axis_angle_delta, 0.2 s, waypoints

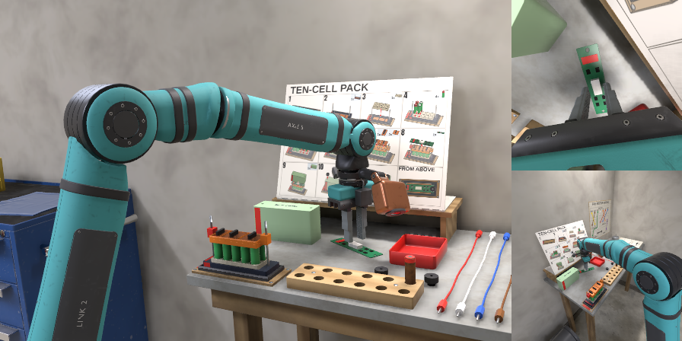R 758 182 30, 0 0 -100, 99 11 0, 26. Base. Camera 140 -806 412, 36 91 -19, 92 -38 -7

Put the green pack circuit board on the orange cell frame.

position: 0.0 0.0 -0.5
base: 0.0 0.0 0.0
